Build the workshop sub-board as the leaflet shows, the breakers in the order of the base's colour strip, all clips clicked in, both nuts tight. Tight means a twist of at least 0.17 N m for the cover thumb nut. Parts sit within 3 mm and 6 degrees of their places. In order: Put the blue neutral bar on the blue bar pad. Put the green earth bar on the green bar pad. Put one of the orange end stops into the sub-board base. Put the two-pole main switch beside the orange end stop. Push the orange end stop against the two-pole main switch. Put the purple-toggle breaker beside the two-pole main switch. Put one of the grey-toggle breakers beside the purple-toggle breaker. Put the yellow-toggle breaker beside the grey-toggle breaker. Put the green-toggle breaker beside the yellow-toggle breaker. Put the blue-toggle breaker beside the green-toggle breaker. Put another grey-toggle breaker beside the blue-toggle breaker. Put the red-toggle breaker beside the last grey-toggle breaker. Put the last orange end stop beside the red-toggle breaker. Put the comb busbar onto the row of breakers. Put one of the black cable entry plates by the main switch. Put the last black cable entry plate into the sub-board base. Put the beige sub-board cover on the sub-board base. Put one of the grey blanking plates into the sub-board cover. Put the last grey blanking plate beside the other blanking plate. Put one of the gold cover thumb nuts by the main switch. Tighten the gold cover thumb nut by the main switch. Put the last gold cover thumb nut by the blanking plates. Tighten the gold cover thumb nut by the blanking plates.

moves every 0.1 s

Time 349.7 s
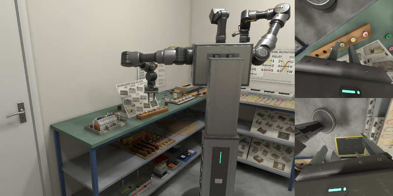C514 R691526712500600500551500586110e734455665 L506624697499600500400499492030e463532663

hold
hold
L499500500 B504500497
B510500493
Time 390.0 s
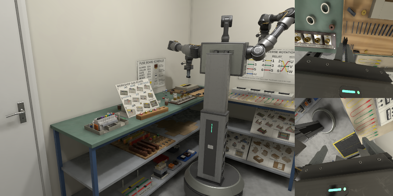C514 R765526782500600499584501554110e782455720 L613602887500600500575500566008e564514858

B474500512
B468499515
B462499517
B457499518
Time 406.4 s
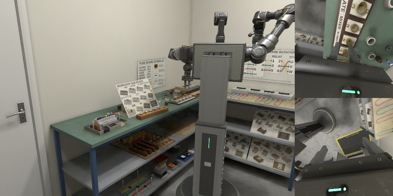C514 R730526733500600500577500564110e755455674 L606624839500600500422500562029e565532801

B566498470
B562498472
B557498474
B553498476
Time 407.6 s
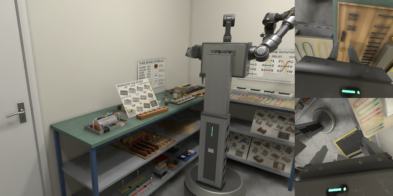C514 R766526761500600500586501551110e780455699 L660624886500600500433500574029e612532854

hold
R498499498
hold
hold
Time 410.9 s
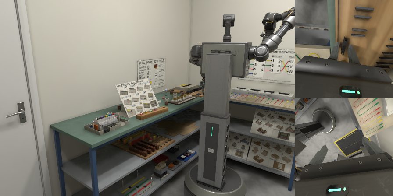C514 R765526760500600500586500551110e780455698 L662650886500600500434500575020e623549851

hold
hold
hold
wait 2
L500492499
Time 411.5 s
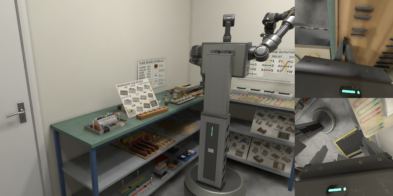C514 R765526760500600500586500551110e780455698 L662650886500600500434500575009e623549851

L500482499500499499500
L500466500e486475507
L499455500
L499445499
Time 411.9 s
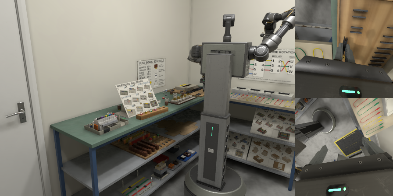C514 R765526760500600500586500551110e780455698 L662639886501600500433500574009e618541853

L495446496500501500500
L483457488500505500500e470467505
L468473478500509501500e458473502
L456488469499511501500e449482499
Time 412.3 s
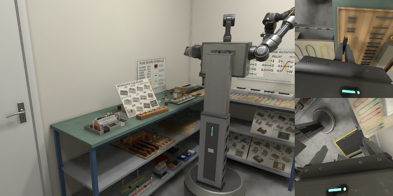C514 R765526760500600500586501551110e780455698 L656622881500600501438499578009e606529855

L451496466499512500500
L450500465499513500500
L451500465499513500500
L452500465499513500500
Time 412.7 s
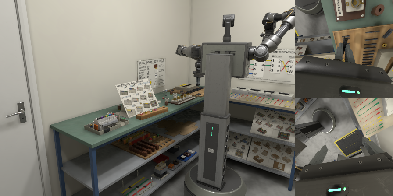C514 R765526760500600500586500551110e779455698 L637621868500600501452500588009e584527852

L452500465499512500500
L453500465500512500500e451497480
L452500465500513500500
L451500465500513500500
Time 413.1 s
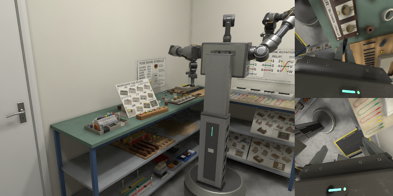C514 R765526760500600500586500551110e779455698 L618621854501600501468500595009e564526844

L452501466499512500500
L455500468499511501500
L461500472500510501500
L471500479500508500500
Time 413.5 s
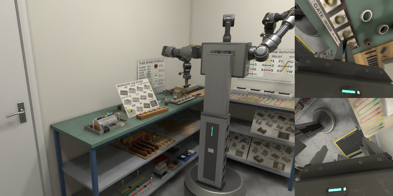C514 R765526760500600500586500551110e780455698 L600621842500600500483500599009e546528831

L482500487500505500500
L491500494
hold
hold
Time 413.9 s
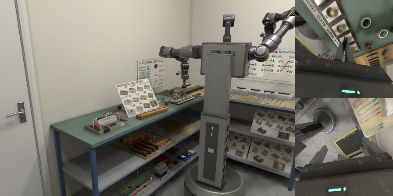C514 R765526760500600500586500551110e779455698 L595621838500600500487500599009e541528826

hold
hold
B498500503
B491500510
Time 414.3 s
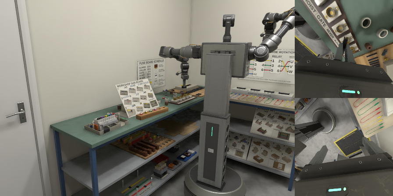C514 R765526760500600500586500551110e779455698 L595621838500600500487500599009e541528826

B480500522
L498499498 B468499535
R495497496 B458498546
R494497495 L495499495 B449497555
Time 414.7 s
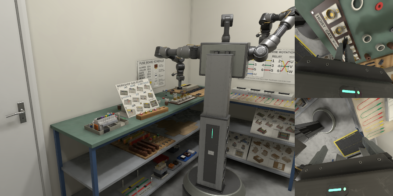C514 R755526761499600499581501558110e774455700 L578621823500600500478500598009e524528805

B442497562
Re503502502 B437496568
R502500499 B433496574
L501499499 B429495577
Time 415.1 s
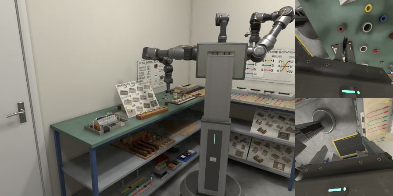C514 R729526757500600499568501573110e762455702 L544621783500600500460500591009e496528755

R500499498 B429495576
B429495577
B433495573
B438496567
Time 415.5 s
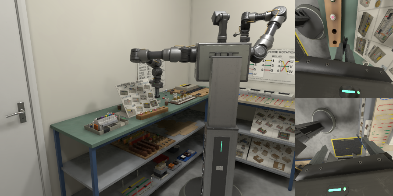C514 R703525746500600500551500586110e747455700 L517621731501600501440500580009e476528694

B444496560
B451497552
R503502503 L502499503 B460498543
R502501502 B470498530
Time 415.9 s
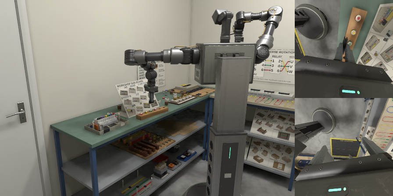C514 R687526735500600500536500593110e737455697 L505621691500600501429500570009e471528648

L501500503 B481499520
hold
R502502505 L502501505499501500500
hold
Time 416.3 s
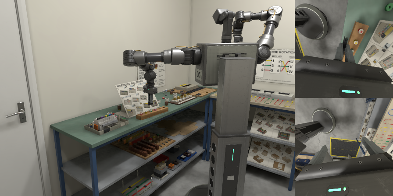C514 R685526732500600500534500594110e736455695 L504621682500600501427500568009e471528639

hold
hold
hold
hold
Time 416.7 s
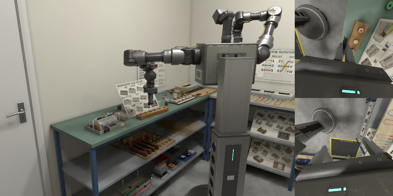C514 R684526733500600500533500594110e736455696 L504621683500600500427500568009e471528639

hold
hold
L493500496
L483500488
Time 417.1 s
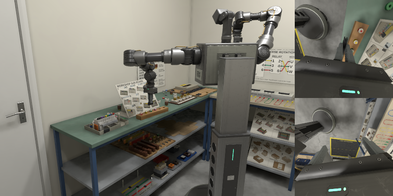C514 R684526733500600500533500594110e736455696 L504621683500600500427500568009e470528638

L469500477500499500500
L458500469500498500500
L452500466
L451499466500498501500
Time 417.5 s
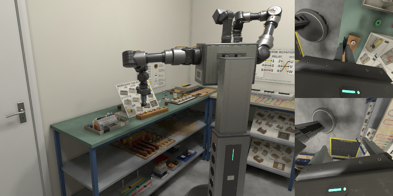C514 R684526733500600500533500594110e736455696 L488621672501600500426500567009e471528620

L453499467e509501456
L452500466500498501500e509499461
L452500466e508496469
L452500466
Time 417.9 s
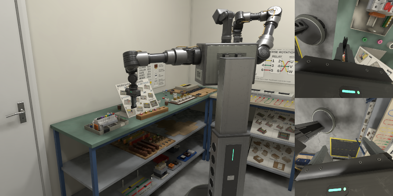C514 R684526733500600500533500594110e736455696 L470621659500600500424500565009e474527604

L455500469500499500500
L459500471
L470500480500499501500
L481500487500499501500
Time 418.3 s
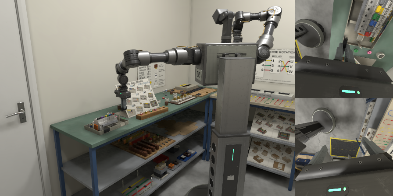C514 R684526733500600500533500594110e736455696 L453621648501600500424500564009e476526598

L492500494
L497499498
hold
hold
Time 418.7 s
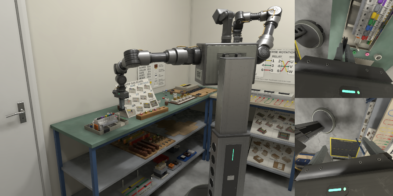C514 R684526733500600500533500594110e736455696 L451621646500600500423500564009e476525598

hold
L501505500
L501512500
L501523500e498507507
L501531500
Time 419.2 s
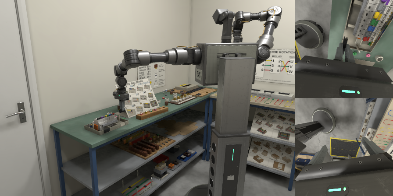C514 R684526733500600500533500594110e736455696 L452625646500600500423500564008e476526599

L501534501
L500533500
L500527500
L500521500
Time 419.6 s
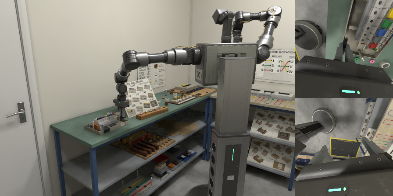C514 R684526733500600500533500594110e736455696 L451638646500600500423500564008e474529606

L501515500
L501510500
L500505499e497498507
L500502499
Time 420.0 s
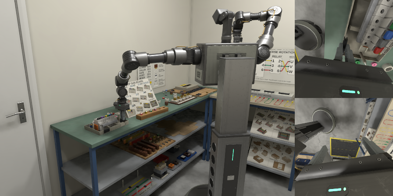C514 R684526733500600500533500594110e736455696 L452643646500600500423500564008e473529609

hold
hold
hold
hold
L500499499496500503500
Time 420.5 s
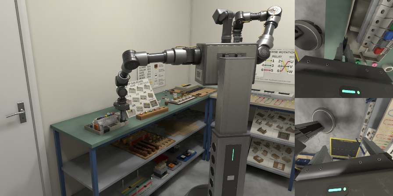C514 R684526733500600500533500594110e736455696 L452643646500600500423500564008e473528609

L500500499493500506500
L500502499493500506500
L500504499495500504500
L501504500497500502500
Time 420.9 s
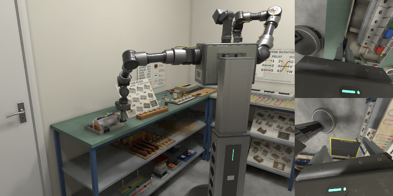C514 R684526733500600500533500594110e736455696 L452644646493599492423500564008e472529613

L502504501
L502504501503500498500
L501504501507500495500
L500504500508500494500e500496495
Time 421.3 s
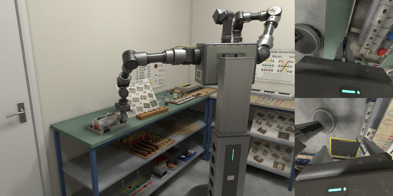C514 R684526733500600500533500594110e736455696 L452646646497600496423500564008e472529613

L500505500506500495500
hold
hold
hold
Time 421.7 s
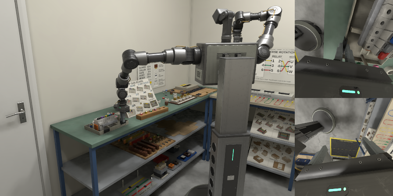C514 R684526733500600500533500594110e736455696 L452647646500600500423500564008e472528613

hold
hold
L500504501
L500509501
L500512500
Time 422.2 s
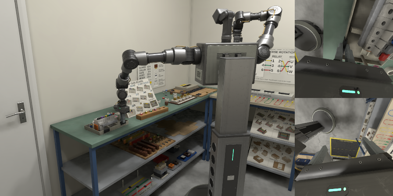C514 R684526733500600500533500594110e736455696 L452649646500600500423500564008e472528615

L500511500
L501507500
hold
hold
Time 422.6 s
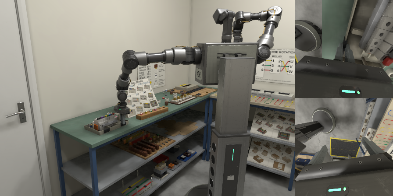C514 R685526733500600500533500594110e736455696 L452651646500600500423499564008e471529617

hold
hold
L500501500500500500513
L500498500
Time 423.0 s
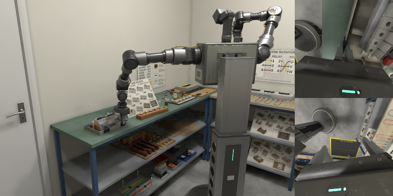C514 R684526733500600500533500594110e736455696 L452651646500600500423500564008e471529617

L500491500
L500482500
Re500501500 L501469500e504487479
L501458500e506484473
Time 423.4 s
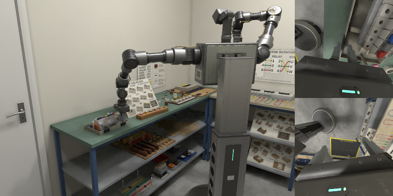C514 R684526733500600500533500594110e736455696 L452644646500600501423499564021e472527612

L502449500
L506449505500502500536
L519462516499505500500
L532479528499508500500
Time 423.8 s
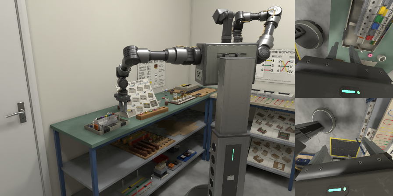C514 R684526733500600500533500594110e736455696 L455626648499600501425499566041e475521602

L542493536499510499500
L544499537500511499500
L544500537500511500500
L544500537500511500500
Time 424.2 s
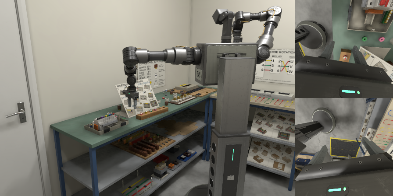C514 R684526733500600500533500594110e736455696 L471624662499600500435500576057e473523610

L544500537500511500500
L544500537500511499500
L544500537500511499500
L544500538500511499500
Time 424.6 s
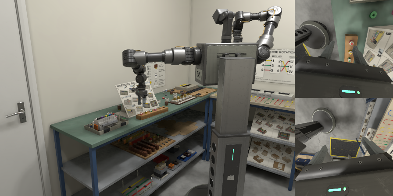C514 R684526733500600500533500594110e736455696 L486624675500600500445500584057e470528626

L544500537500511500500
L543500537500511500500e504511556
L544500536500511500500
L542499536500511500500
